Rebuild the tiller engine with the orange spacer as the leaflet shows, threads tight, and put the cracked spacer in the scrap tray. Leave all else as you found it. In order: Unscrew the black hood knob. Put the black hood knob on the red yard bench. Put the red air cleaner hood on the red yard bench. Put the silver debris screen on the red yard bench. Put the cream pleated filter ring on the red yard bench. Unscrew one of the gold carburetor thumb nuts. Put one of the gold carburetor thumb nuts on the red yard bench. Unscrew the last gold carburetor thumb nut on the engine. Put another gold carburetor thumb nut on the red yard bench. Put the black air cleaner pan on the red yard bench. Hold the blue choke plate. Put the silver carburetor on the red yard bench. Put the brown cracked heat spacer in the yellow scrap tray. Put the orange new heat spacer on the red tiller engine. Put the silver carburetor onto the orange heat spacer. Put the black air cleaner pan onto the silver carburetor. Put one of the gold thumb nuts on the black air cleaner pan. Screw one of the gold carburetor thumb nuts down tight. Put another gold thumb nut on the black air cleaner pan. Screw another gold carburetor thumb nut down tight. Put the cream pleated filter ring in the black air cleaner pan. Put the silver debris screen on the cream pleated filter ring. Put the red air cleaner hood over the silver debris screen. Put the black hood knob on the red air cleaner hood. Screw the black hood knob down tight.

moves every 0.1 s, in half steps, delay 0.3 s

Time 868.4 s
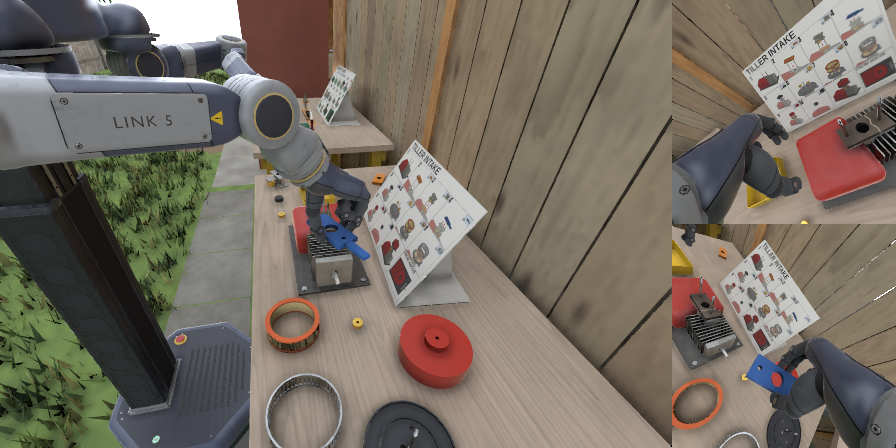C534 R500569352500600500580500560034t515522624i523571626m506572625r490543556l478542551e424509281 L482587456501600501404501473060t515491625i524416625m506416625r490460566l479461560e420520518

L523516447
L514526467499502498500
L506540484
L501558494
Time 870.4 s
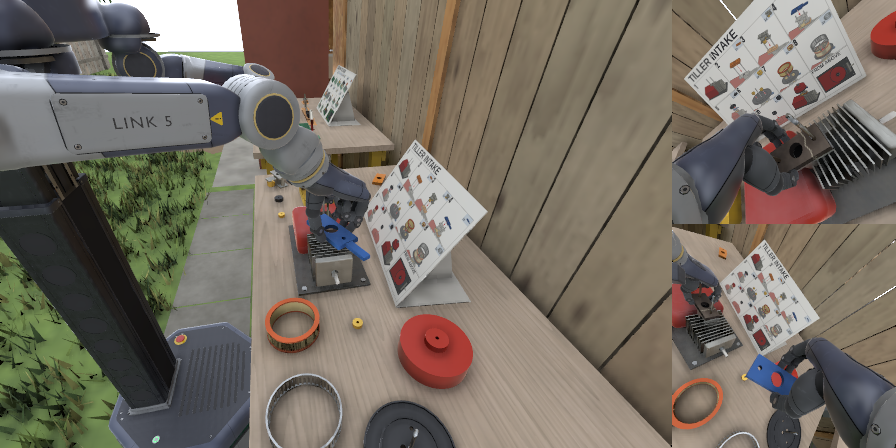C534 R500569352500600500580500560034t515522624i523571626m506572625r490543556l478542551e424509281 L493615433500600500402500479040t515480624i524425625m506425625r490460564l479461558e440538497

Lt501480496r500500497l500500498
Lr500499497l500500498
hold
Lr500499498l500499498
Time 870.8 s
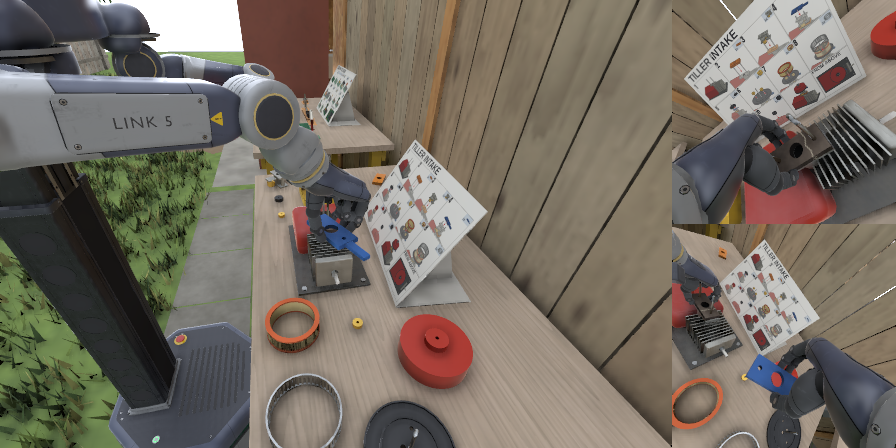C534 R500569352500600500580500560034t515522624i523571626m506572625r490543556l478542551e424509281 L493615433500600500402500479039t515480624i524426625m506426625r490460560l479461555e440538497

hold
L498488504
L496476505r499499499l500499499
L496462505
L498452504e503470505
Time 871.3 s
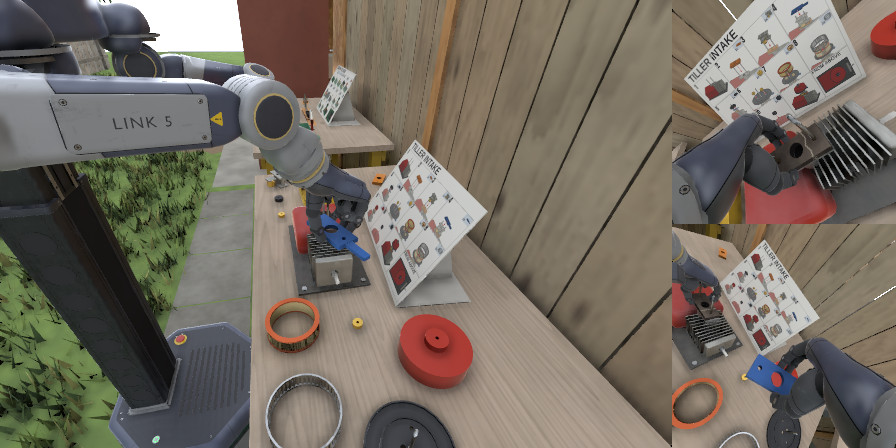C534 R500569352500600500580500560034t515522624i523571626m506572625r490543556l478542551e424509281 L493615433500600500402500479039t515480624i524426625m506426625r490459557l479460552e440538497

L498448504t500480495r500498499l500499500e503466505
L498446504e502470503
L496446505e498472508
L496448505e499474506
